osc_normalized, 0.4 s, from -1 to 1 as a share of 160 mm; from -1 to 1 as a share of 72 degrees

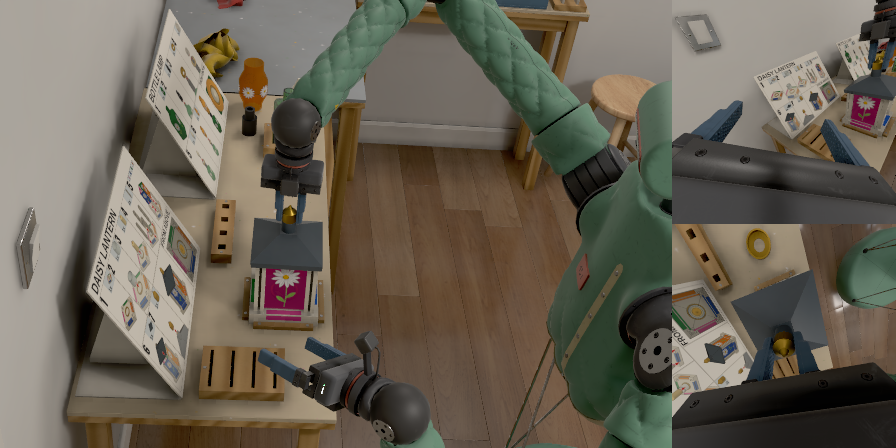R 707 -168 990, 0 0 -100, -99 16 0, 27. L 716 231 1037, 74 -67 -11, -64 -63 -43, 110. Camera 800 1238 2115, -10 -77 -63, -99 6 9

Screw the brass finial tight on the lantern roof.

[0.000, 0.000, 0.000, -0.001, 0.000, 0.019, 0.27, 0.000, 0.000, 0.000, 0.000, 0.000, 0.000, -1.00]
